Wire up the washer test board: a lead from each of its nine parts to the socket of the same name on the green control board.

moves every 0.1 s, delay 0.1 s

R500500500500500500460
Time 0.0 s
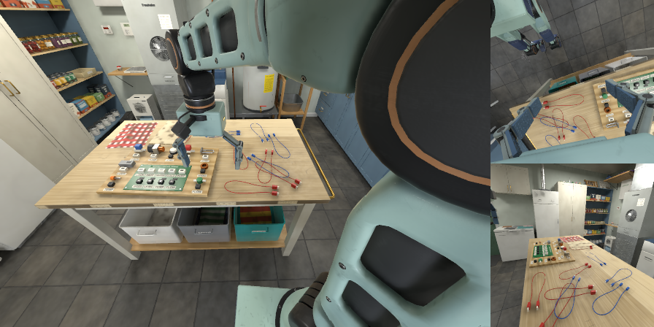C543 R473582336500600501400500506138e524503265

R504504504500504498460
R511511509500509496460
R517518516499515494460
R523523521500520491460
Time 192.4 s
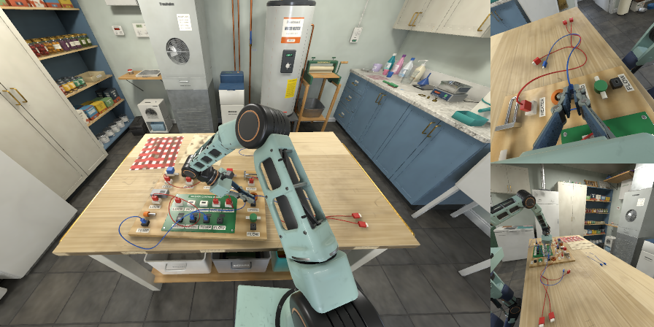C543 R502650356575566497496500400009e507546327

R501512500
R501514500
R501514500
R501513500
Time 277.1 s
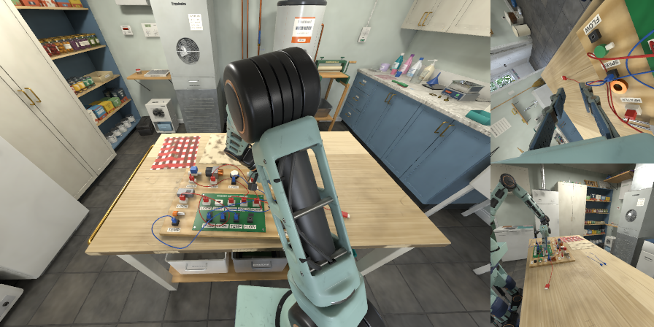C543 R545629350575566489440573532036e505519299

R536503497518517497500
R535504497518517497500
R535504497518517497500
R536505497518517496500
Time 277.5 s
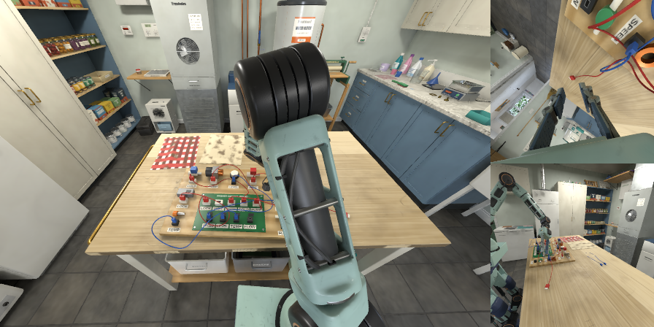C543 R561630348574566487456562565036e508519299

R535506497518516496500
R536507497518516496500e506504508
R536507496519517496500
R535508496518517496500
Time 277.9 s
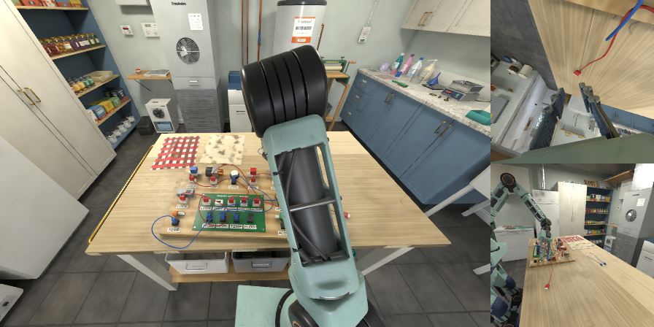C543 R577633347575565486479543588036e510520303

R536508497518517496500
R535508498518516496500
R534511497518516496500
R530519497515513497500
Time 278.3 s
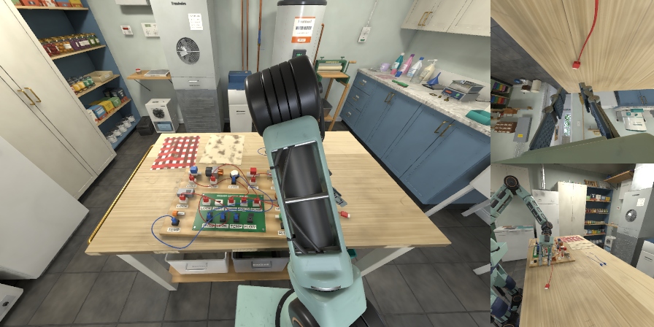C543 R593636346575565484506517598036e511524308

R523525497510509498500
R513526498506505498500
R505519499502501499500
R501510499
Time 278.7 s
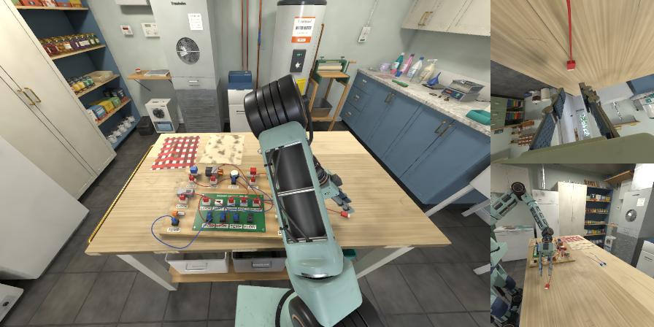C543 R603646344574565483522500598036e510533318

hold
hold
hold
hold
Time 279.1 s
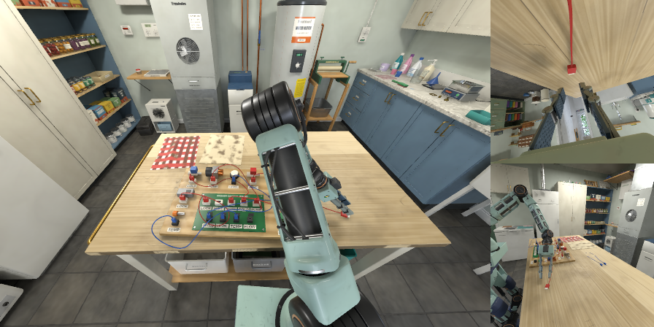C543 R603648344575565484521500598036e510535319

R499502503500504500500
R499504506500509500500
R500506508500512500500
R500509507500513500500
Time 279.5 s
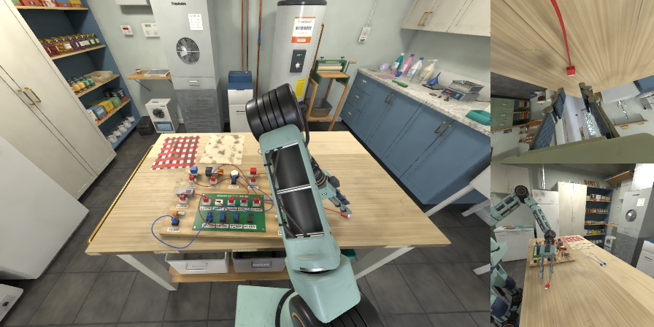C543 R603649346573565478530500596036e512537321

R501515505500509500500
R504520502500506499500
R504521499
R503518499
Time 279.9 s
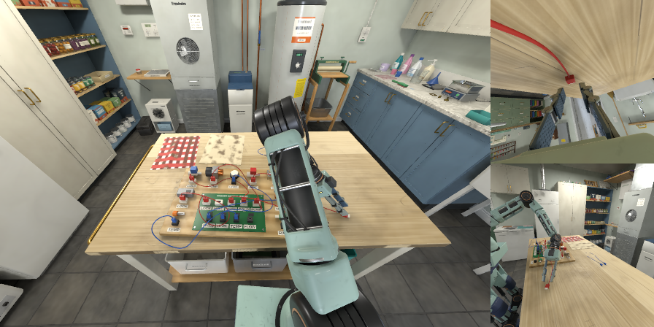C543 R604656348570564468542500591036e516544328

R502513499
R502509500e505504503
Re505501502
hold
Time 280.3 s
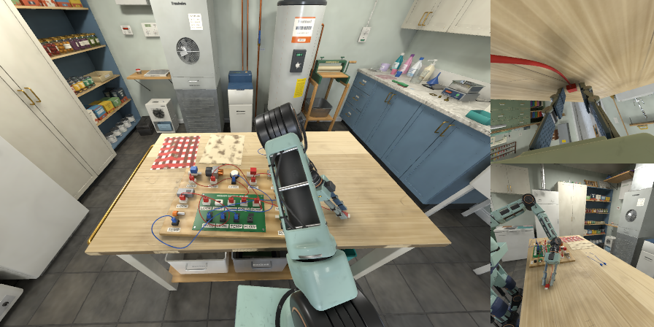C543 R605661348570564468542500591036e517549331

hold
R500500499500500500464
hold
R500500500
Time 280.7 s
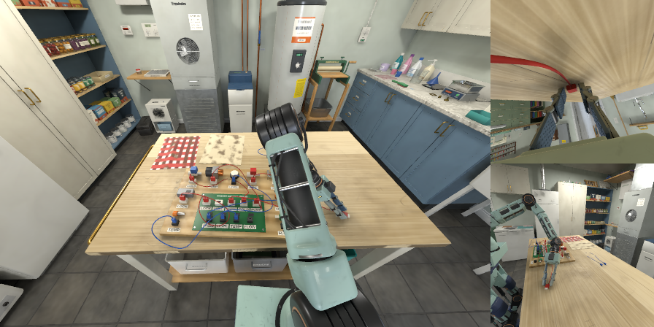C543 R605662347570564468541500591028e517549331

hold
hold
hold
hold
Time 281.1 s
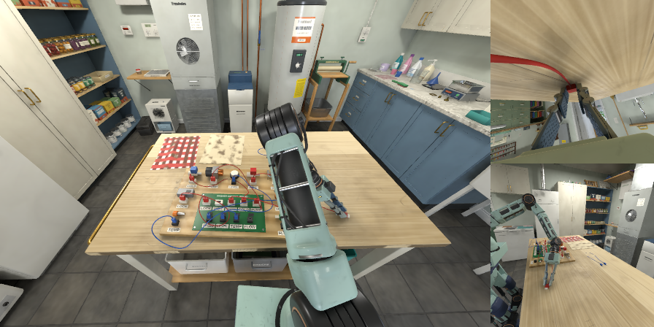C543 R605662347570564468541500591021e517549331

hold
R499485501499500501500
R496469503498499502500
R485458508494496505500
R474455514490493509500
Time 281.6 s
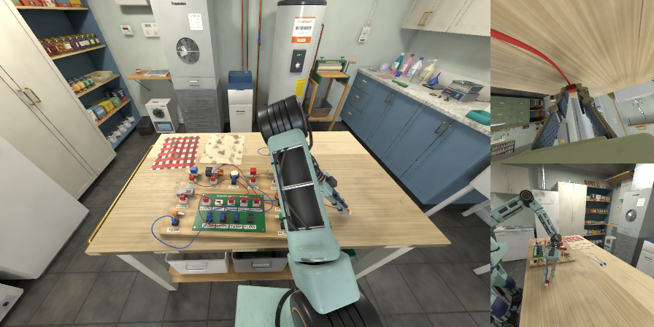C543 R603653348569565468540503592021e518544328

R464457519486492512500
R460461521484490514500
R458463523484489516500
R456463523484489517500
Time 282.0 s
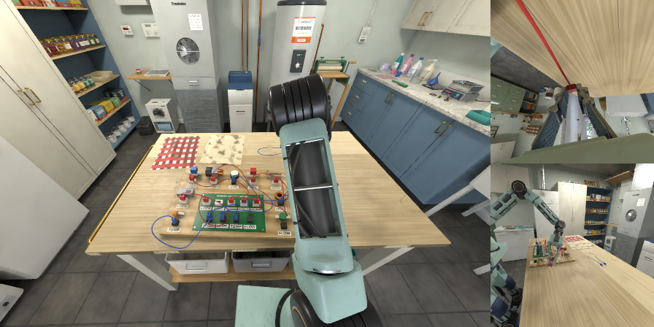C543 R587634357561570464523528593021e521531319

R456465523485488516500
R454466525485487517500
R452469525485487518500
R452473525486488518500
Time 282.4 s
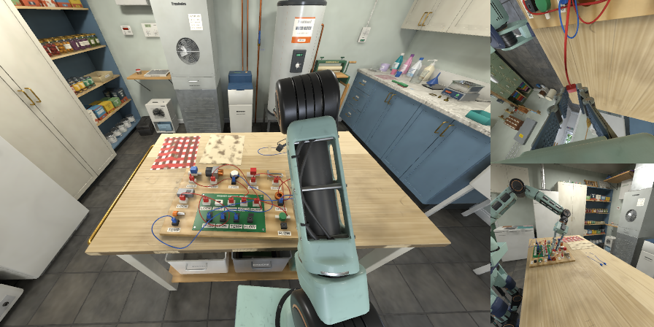C543 R568619367550576458496550586021e523529317

R452476523487488517500
R451480521488487517500
R451487516489487517500
R452493510489488517500
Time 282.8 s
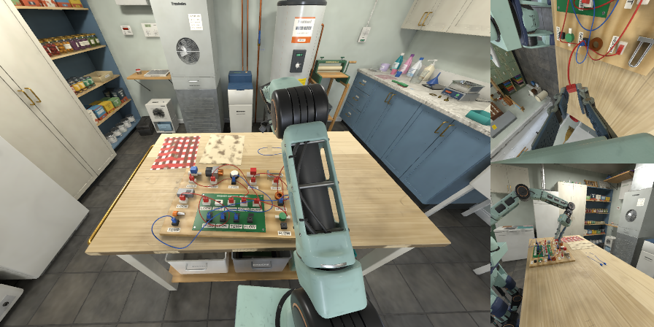C543 R547608376539579453466560572021e522535323

R452499503490488517500
R453504498491488517500
R455508494492489516500
R455511491493490516500
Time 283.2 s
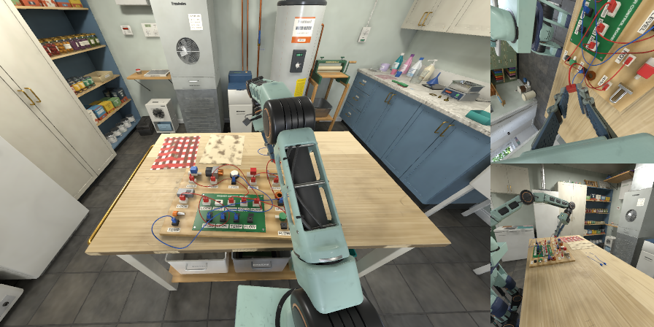C543 R526608377529580448440558555021e520542327

R455514488493490516500
R456514487494490516500
R457513488494490516500
R457513488495489517500
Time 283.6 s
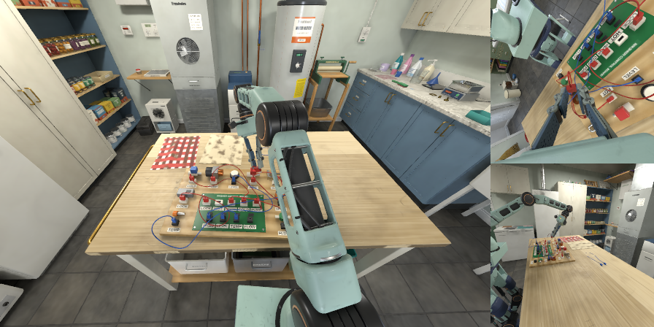C543 R507614372519580443420546538021e516544328

R462512490496491515500
R470509492497493511500
R484506496498497506500
R495502499
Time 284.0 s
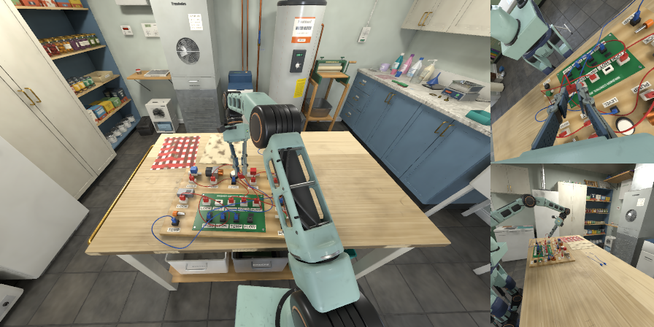C543 R492619368512580441408531524021e513546328

R500500500500500501500
hold
hold
R489505497499497504500
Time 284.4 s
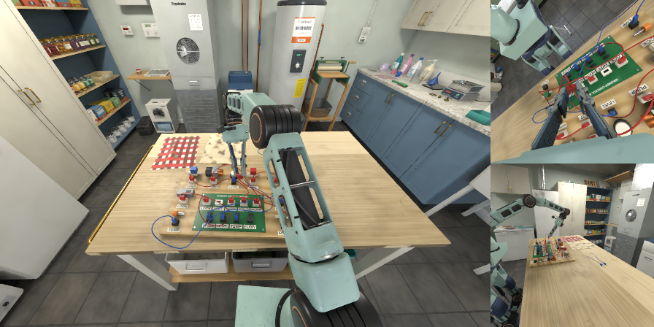C543 R492619368510580440408530524021e513547329

R476510493498494509500
R464516489497492513500
R457519488496491516500
R457523488497490516500
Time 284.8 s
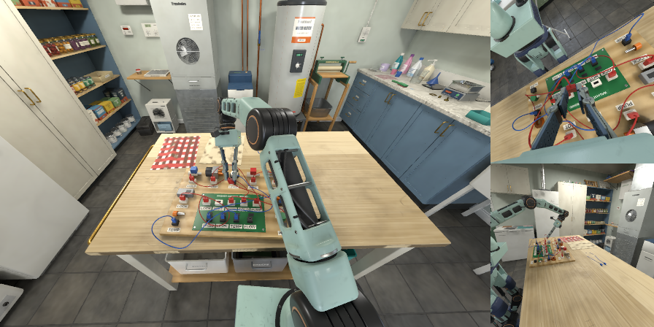C543 R480624364505578438403517514021e512548329

R461526489498491515500
R478527493499495509500
R493526498499499504500
R500519500
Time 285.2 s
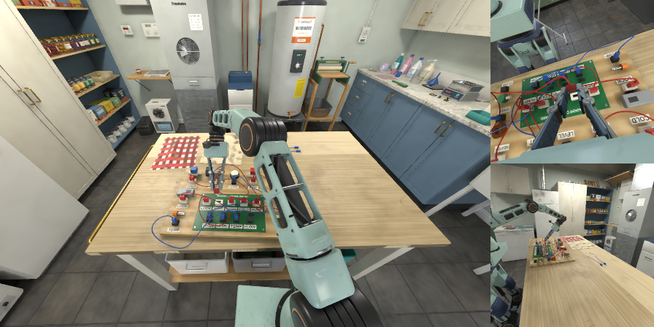C543 R467635361499577436400501503021e508555332

R501511501
hold
R500501500
hold
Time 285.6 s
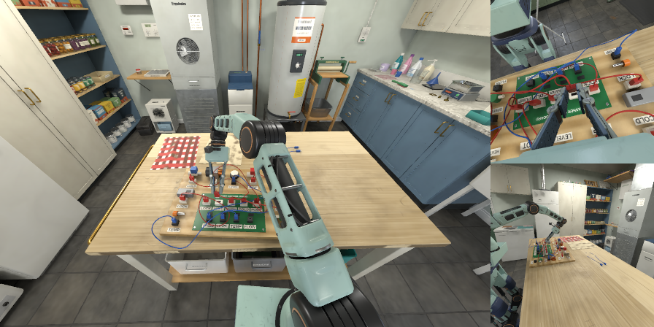C543 R467640361498576436400500503021e508558333

hold
R501504499501500500500
R502509499502499500500e504499501
R502510499
R501510500
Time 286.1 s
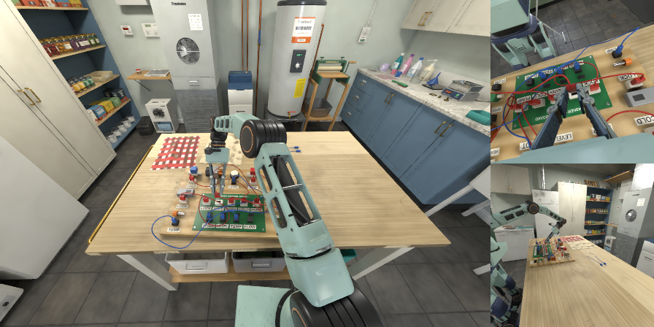C543 R467641360498577437400500503021e509557333

R500510500
R500509500
R500507500501500500500
R500506500
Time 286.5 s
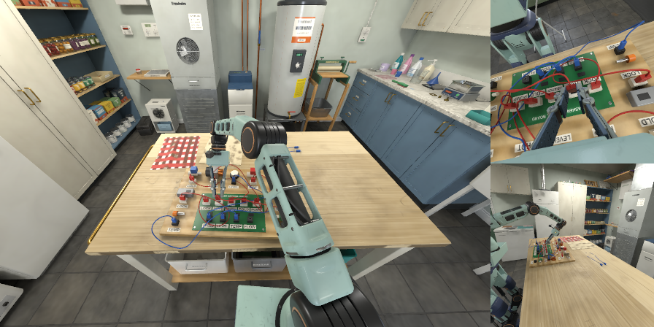C543 R468646360498578437400500502021e509559334

R500506500
R500505500
R500506500
R500508500
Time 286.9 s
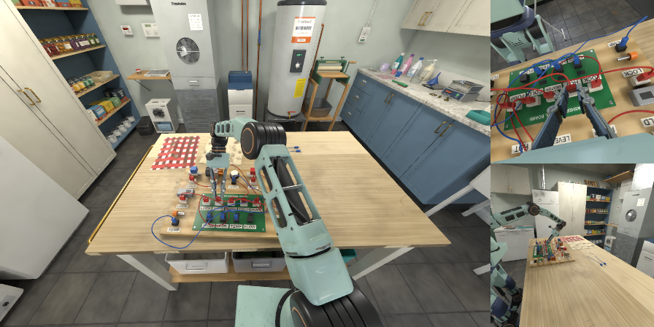C543 R467648360498578437400500502021e509560334

R500510500
R500512500
R500515500
R500514500
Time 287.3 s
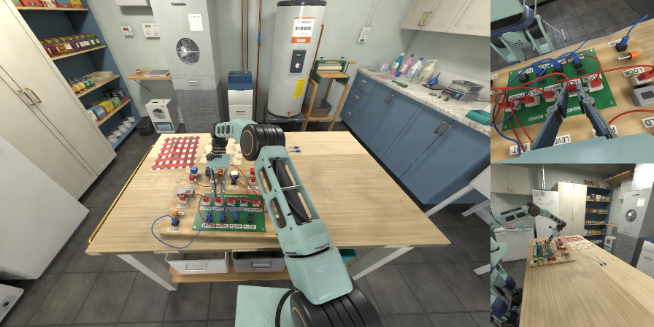C543 R467649361498578437400499502021e508562335

R500514500
R500513499
R500508499
R500504499
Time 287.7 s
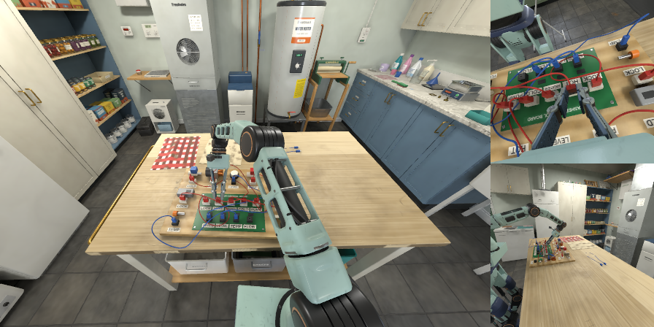C543 R467650361498577436400499502021e508563335

R500503499
hold
hold
R500500500500500500500
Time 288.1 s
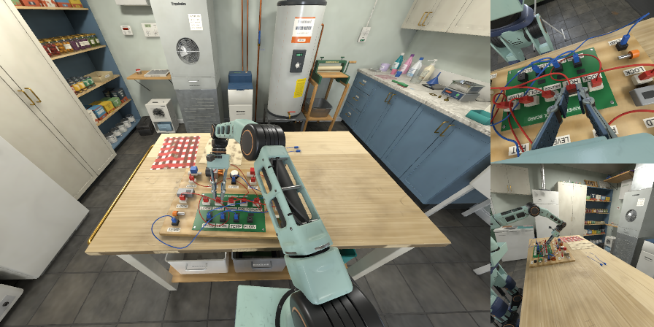C543 R467650361498578437400500502021e508561334

hold
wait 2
R500500500500500500512
hold
hold
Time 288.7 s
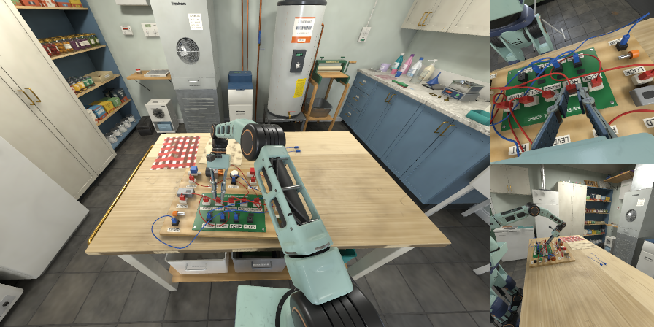C543 R468650360498578437400500502023e508561334

hold
R500496504
R500485512
R501471518
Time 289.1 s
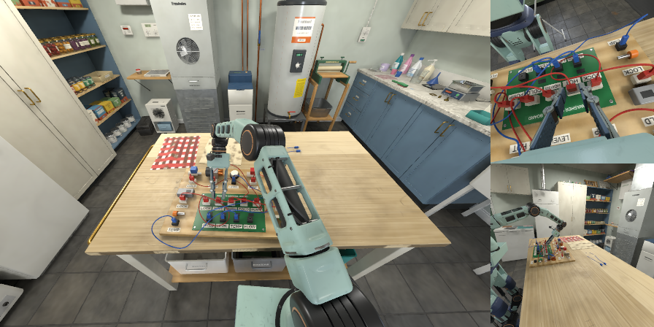C543 R468648362498578437400500502033e508561334

R504455519502501499500
R512451520504502496500
R529463527509504491500
R543483535513506487505
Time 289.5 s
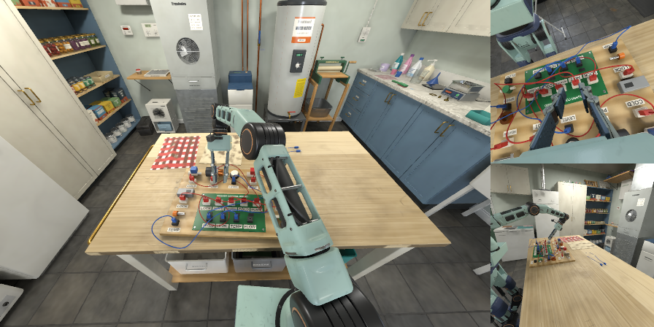C543 R471630371500581441400503505033e508560334

R551493540516508486500
R553498541516508486500
R553499542517508487500
R552501542517508488500
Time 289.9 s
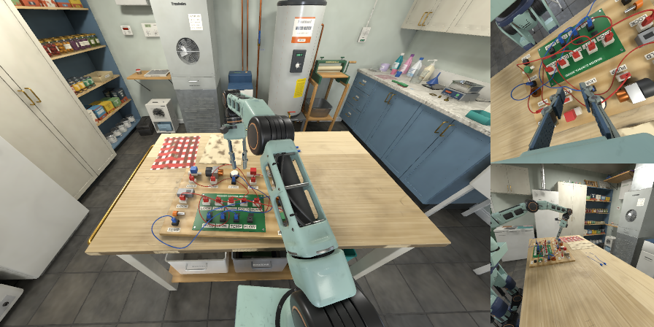C543 R493626388512591460404521520038e512555333

R554501542518508488500
R554501542518508488500
R553502541518508489500
R553504542519509490500
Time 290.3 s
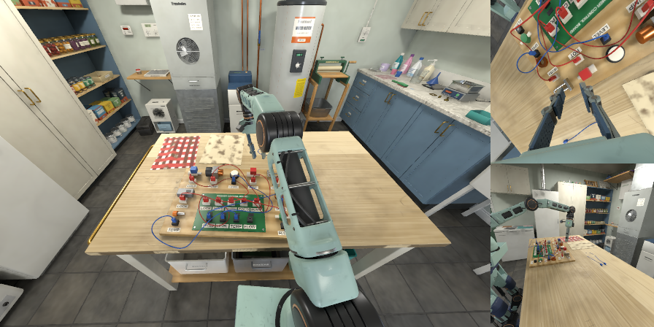C543 R517626406524596483412529538038e517552333

R554505542520509491500
R553507541520508491500
R553509542520508492500
R553511542520508492500
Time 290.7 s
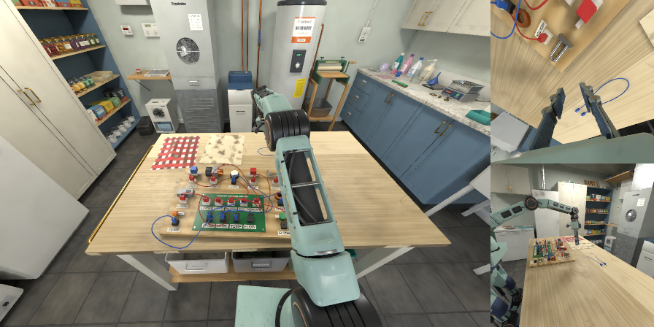C543 R540628424536593505422526557038e522552333

R553513542521508493500
R552513541521508494500
R553515541522507495500
R549518539520506495500
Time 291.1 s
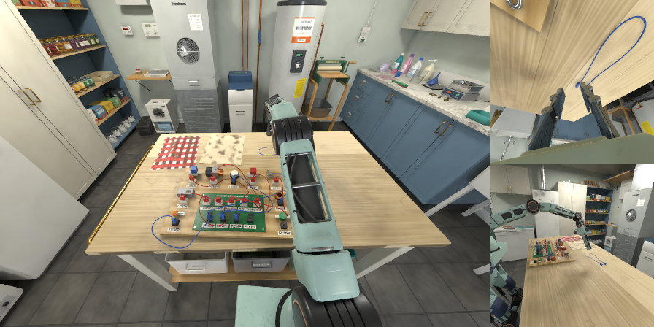C543 R563633442546584527433514573038e526558336

R541524532517505496500
R529529524512503497500
R515528513507501499500
R505523505
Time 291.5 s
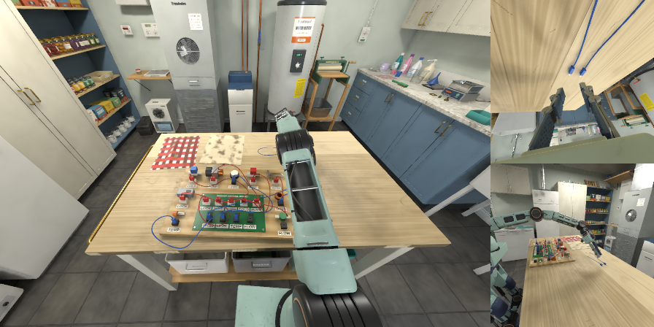C543 R579643454553575540438501579038e531570341

R501513501
hold
hold
hold
R501512503
